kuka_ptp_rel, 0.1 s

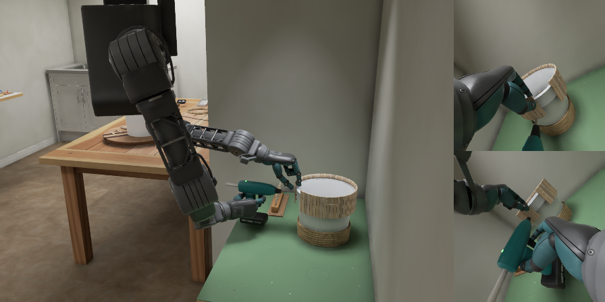R joints 20 10 -99 68 -82 -62 -146, 357 134 117, 44 90 -7, 90 -44 -2, 34, tips 14 15 124, 14 84 125, 6 45 63, -10 43 56. L joints -2 24 -39 109 -24 -38 49, 487 73 181, 41 -13 -90, -88 20 -43, 3, tips 15 -34 124, 15 -61 126, 7 -45 63, -10 -43 57. Torso joints 665. Camera 137 -1215 735, 9 95 -31, 99 -10 -2

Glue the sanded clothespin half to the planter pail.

R: GRIP(18.8)
L: PTP_REL {A1 0.00, A2 0.02, A3 0.00, A4 0.08, A5 0.04, A6 -0.06, A7 -0.03}
L: GRIP(4.1)
L: SET_thumb({thumb_x -0.1, thumb_y 1.7, thumb_z 0.0})
L: SET_middle({middle_x 0.0, middle_y 1.3, middle_z 0.2})
L: SET_ring({ring_x 0.0, ring_y -0.3, ring_z 1.4})
